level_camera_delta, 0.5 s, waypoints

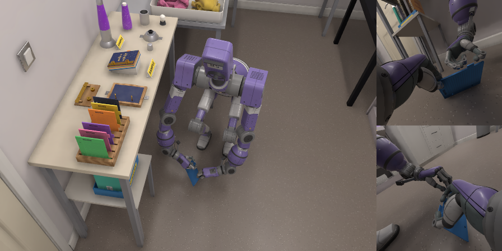R 83 1902 1259, 79 56 26, 31 1 -95, 17, tips 17 24 107, 17 70 107, 6 43 74, -10 40 66. L 107 1917 1168, -57 82 8, 79 53 30, 0, tips 15 -40 124, 21 -54 125, 6 -53 125, -10 -43 55. Base. Camera 2012, 1 77 64, 100 -2 0

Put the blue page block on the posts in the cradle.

R462462487500500500499t501500500i501500500m500500500r500500500 L503483495500500500501t503467483i499516493m498518489r500501500 B499500500
